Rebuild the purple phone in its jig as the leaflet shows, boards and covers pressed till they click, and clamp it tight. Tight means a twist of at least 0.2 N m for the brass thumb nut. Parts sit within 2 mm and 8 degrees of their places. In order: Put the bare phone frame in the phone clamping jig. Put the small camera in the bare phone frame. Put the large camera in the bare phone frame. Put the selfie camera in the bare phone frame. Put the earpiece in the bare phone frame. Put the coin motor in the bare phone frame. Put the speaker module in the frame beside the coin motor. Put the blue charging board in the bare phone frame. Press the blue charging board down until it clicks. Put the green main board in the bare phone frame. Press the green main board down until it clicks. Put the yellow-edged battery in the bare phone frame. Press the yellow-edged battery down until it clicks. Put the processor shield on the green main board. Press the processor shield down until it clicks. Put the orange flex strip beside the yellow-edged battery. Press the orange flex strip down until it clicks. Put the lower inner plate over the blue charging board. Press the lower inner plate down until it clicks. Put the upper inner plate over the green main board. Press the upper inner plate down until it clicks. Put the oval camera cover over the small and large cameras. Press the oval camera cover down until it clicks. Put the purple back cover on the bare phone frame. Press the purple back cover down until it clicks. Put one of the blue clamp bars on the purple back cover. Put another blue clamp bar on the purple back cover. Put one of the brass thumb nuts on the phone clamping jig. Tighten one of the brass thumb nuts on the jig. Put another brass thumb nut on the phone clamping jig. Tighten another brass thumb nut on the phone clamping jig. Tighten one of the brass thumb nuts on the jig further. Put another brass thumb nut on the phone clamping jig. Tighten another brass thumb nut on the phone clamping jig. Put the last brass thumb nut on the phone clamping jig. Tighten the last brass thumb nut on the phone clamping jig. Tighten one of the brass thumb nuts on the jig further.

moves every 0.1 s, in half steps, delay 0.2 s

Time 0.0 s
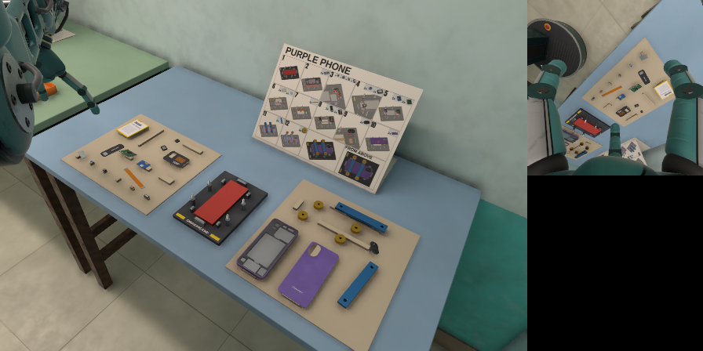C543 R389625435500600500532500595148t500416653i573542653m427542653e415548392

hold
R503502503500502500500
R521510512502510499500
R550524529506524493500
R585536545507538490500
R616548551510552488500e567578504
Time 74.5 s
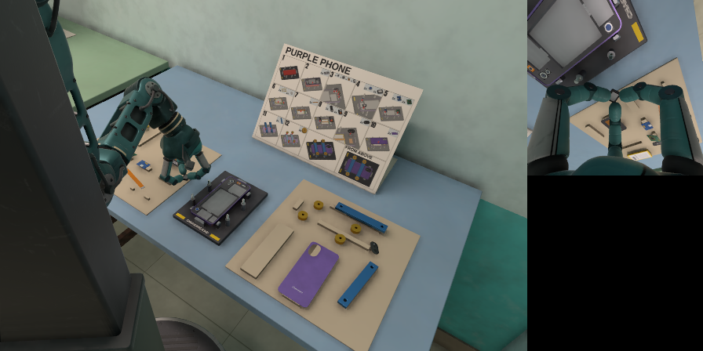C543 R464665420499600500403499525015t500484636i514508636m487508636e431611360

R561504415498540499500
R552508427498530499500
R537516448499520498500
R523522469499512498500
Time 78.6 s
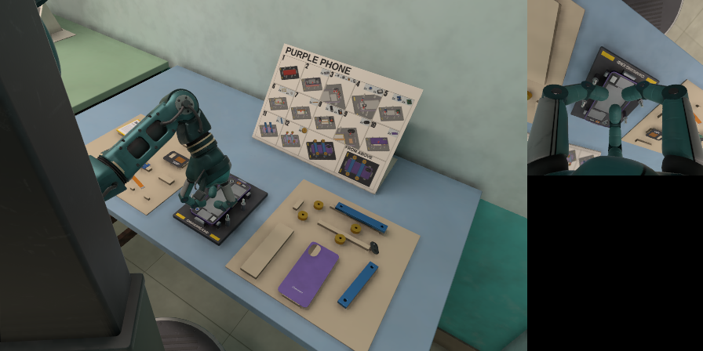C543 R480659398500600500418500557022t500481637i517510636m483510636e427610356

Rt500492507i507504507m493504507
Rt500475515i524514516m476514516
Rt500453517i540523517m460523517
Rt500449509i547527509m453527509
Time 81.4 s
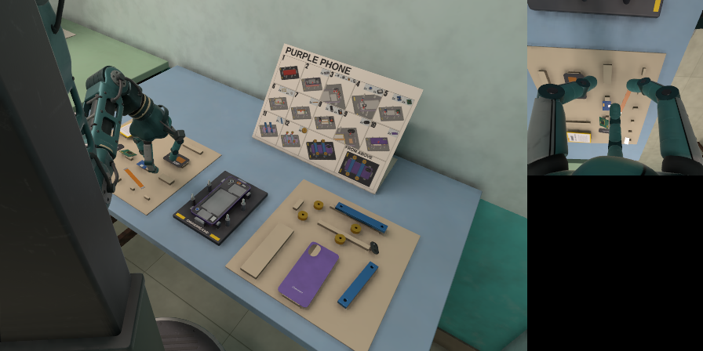C543 R442658434501600500413501450042t500464652i522513653m477513653e432611361

R480498519500482500500t500501499i494497498m505497498
R480498519500482500500t500501500i499499500m501499500
R480500519500482500500t500501500i499499500m501499500
R481502517500482500500t500507499i496498499m505497499
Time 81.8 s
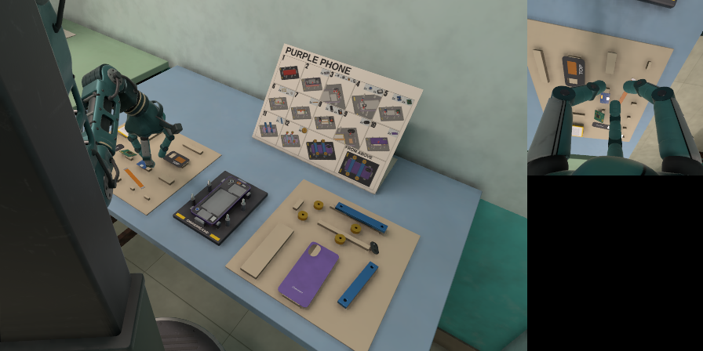C543 R437658438501600500420500439029t500474652i518510652m482511652e431611363

R481502517500486500500t500501500i501501500m499500500
R483504516500488500500t500501500i499500500m501500500
R483504516502488501500t500500501i503502501m497502501
R484506514502488501500
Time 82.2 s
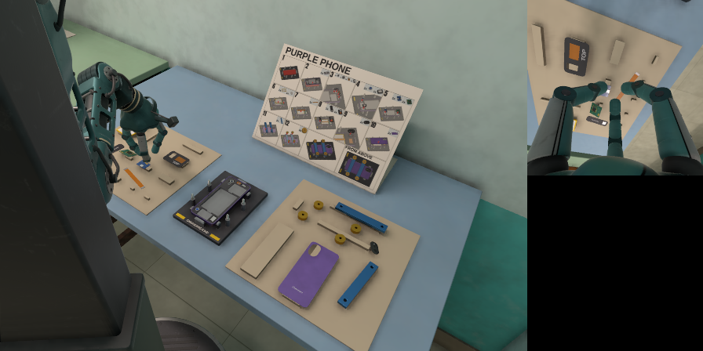C543 R433658442501600500428500431024t500477652i517510652m483510652e431611366

R484506514500488500500
R483506516500488500500
R483504518500488500500
R486506515500488500500
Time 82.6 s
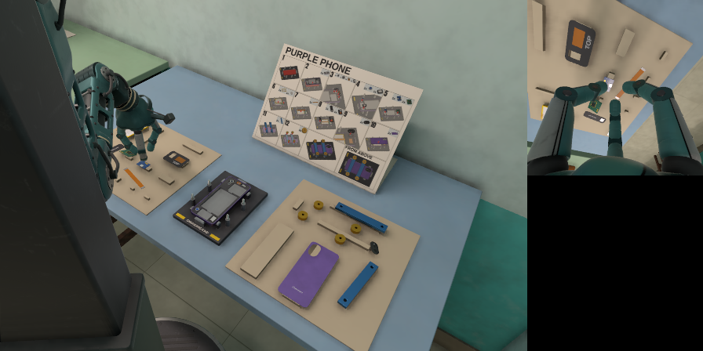C543 R429660445501600500434500424027t500478653i519511652m481511652e430611368

R489506509499492502500
R495508505499494502500
R497510503
R498510501502496501500
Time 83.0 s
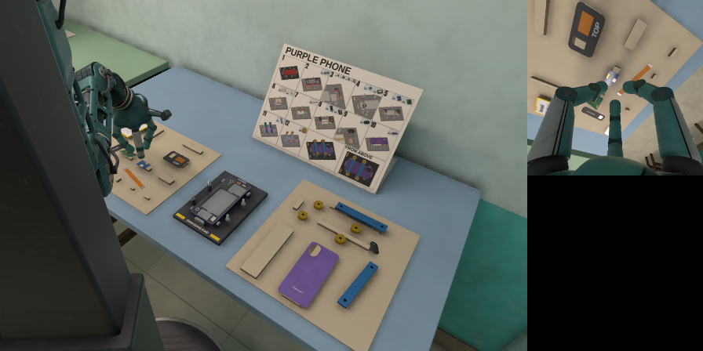C543 R427661447500600500440500420027t500478653i519511652m481511652e430611369

R497510503
R498510501500496500500
R498510501500496500500
R497510503500496500500
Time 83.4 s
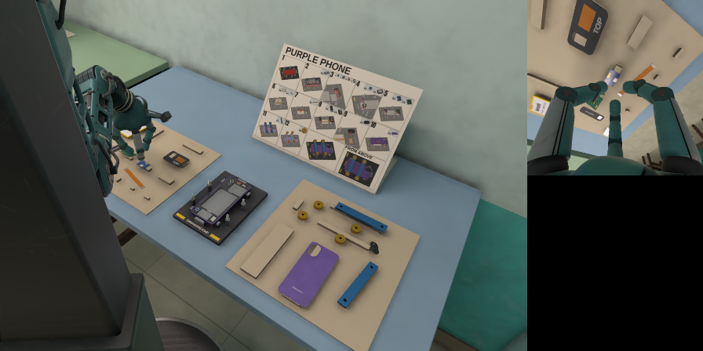C543 R426663448500600500442500418027t500478653i519511652m481511652e430611369

hold
hold
hold
R502522499503500497500
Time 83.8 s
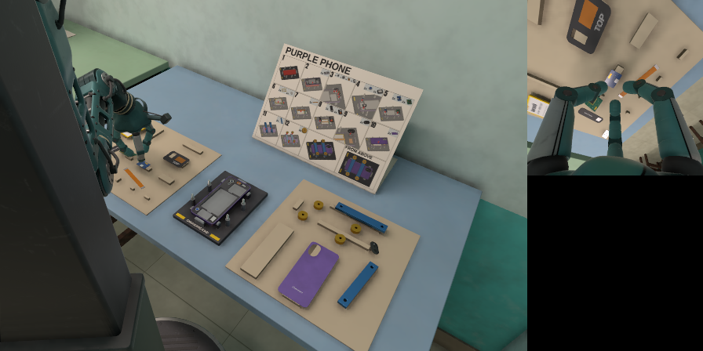C543 R426665448500600500444500417027t500478653i519511652m481511652e430611369

R502542499505502495500
R501542498505502497500
R500528500
R500516500
